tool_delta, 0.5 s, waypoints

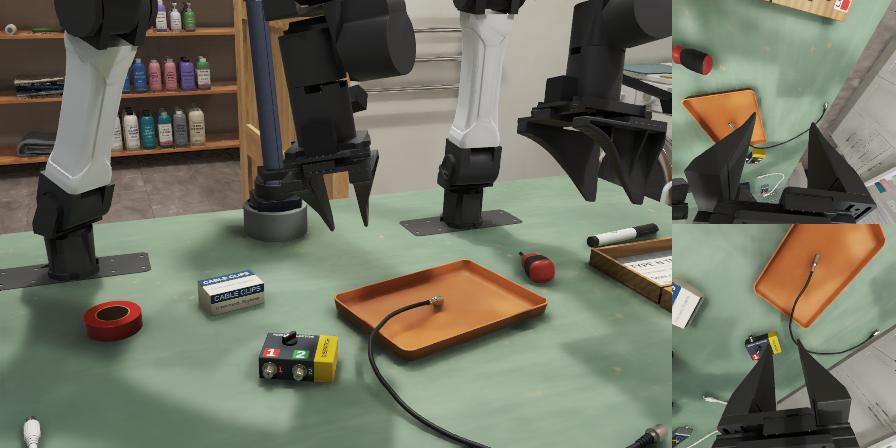R 15 242 660, 18 98 -9, 98 -19 -11, 34. L 307 222 692, -9 95 -31, 31 -27 -91, 70. Camera 384, 0 35 94, 100 -1 0

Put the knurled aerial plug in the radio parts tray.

done
